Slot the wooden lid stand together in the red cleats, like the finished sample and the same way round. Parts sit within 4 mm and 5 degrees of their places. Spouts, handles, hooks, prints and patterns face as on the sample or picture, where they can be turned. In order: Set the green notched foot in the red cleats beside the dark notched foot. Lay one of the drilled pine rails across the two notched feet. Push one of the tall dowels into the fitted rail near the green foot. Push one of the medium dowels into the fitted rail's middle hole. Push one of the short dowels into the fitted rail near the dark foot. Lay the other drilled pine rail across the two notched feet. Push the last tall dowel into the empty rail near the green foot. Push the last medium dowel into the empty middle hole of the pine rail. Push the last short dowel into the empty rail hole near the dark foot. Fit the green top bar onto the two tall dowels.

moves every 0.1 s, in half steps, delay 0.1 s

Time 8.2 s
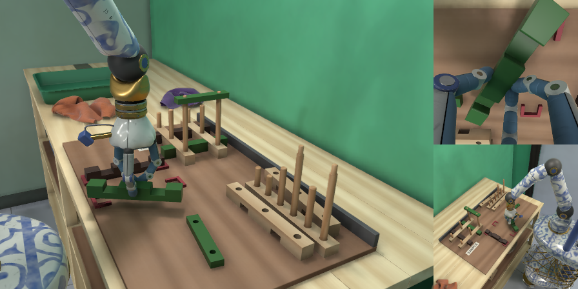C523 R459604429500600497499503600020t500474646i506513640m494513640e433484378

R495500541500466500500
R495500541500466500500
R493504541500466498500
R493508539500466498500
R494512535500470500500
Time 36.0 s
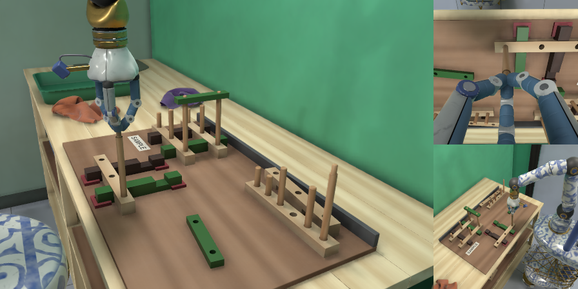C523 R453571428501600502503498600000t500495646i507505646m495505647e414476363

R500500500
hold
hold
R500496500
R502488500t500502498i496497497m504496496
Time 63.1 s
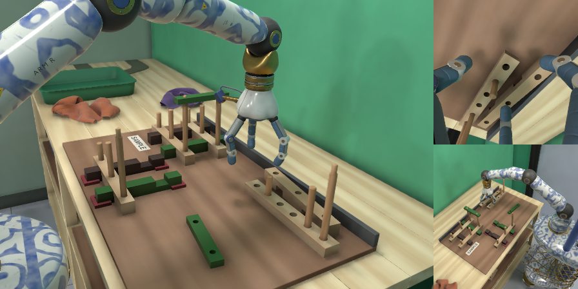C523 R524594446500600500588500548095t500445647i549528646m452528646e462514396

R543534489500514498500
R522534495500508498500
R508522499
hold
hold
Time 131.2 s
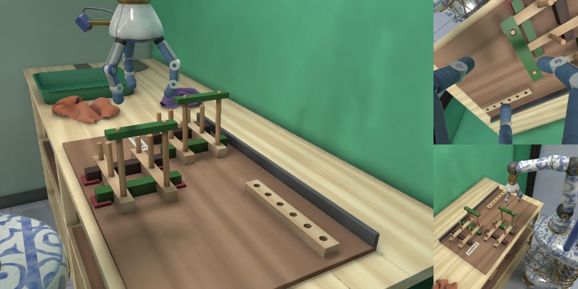C523 R465552424501600501550499586088t500448646i545526646m455526647e414476362

R501492492500462500500
R501492492498462500500
R501492494498462500500
R501492494500464500500
R501492494500464500500
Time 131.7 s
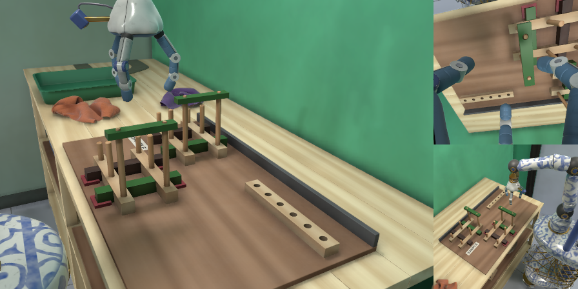C523 R465550422500600501517499599088t500448646i545526646m455526647e413476361

R501492492500462500500
R501492494500462500500
R501492494500462500500
R501490494500464500500
R501490494500464500500
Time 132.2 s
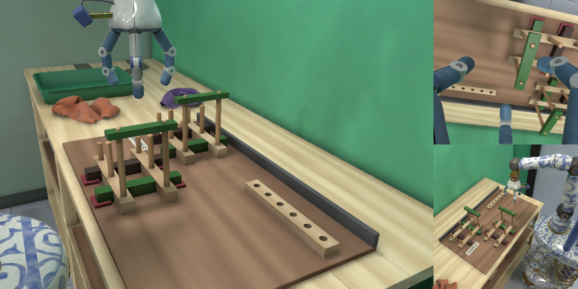C523 R466548420500600501481499598088t500448646i545526646m455526647e412476359

R501492494500464500500
R501494494500466500500
R500496496500478500500
R500498498
hold
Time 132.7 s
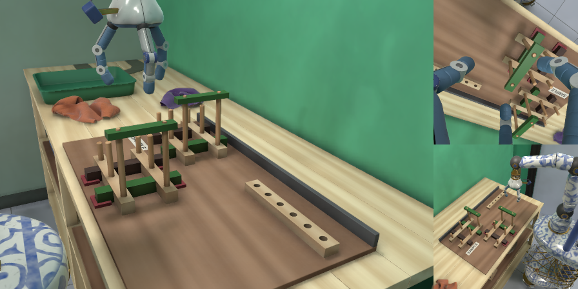C523 R466546418500600501452499588088t500448646i545526646m455526647e411475358

hold
hold
hold
hold
hold
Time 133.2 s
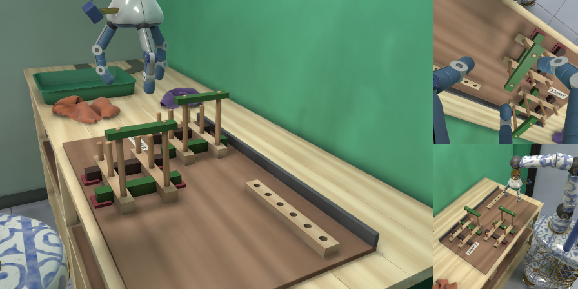C523 R466546418500600501452499588088t500448646i545526646m455526647e411475358

hold
hold
hold
hold
hold
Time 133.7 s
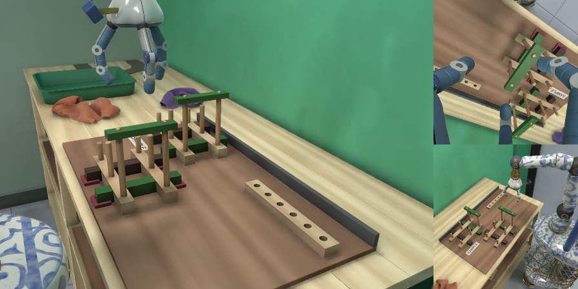C523 R466546418500600501452499588088t500448646i545526646m455526647e411475358

done
